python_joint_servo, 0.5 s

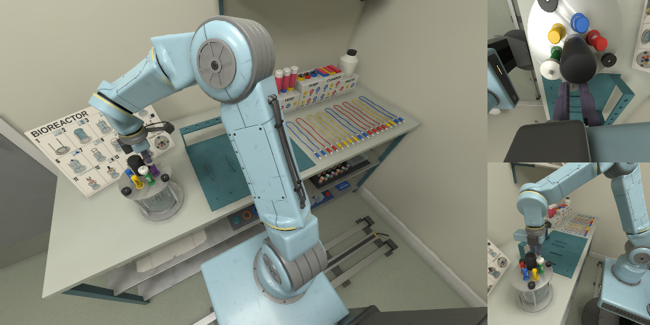R joints -3 27 37 100 -36 68 -78, 483 245 259, 0 2 -100, 97 26 0, 14. Torso joints 528. Base. Camera 8 151 710, 56 -28 -78, -45 -90 0
arm.servo_j([-0.058, 0.473, 0.639, 1.746, -0.634, 1.194, -1.356])
arm.gripper.move(0.014)
torso.move(0.528)
base.move(0.000, 0.000, 0.000)

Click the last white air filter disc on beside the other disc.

arm.servo_j([-0.030, 0.434, 0.644, 1.693, -0.639, 1.290, -1.437])
arm.gripper.move(0.054)
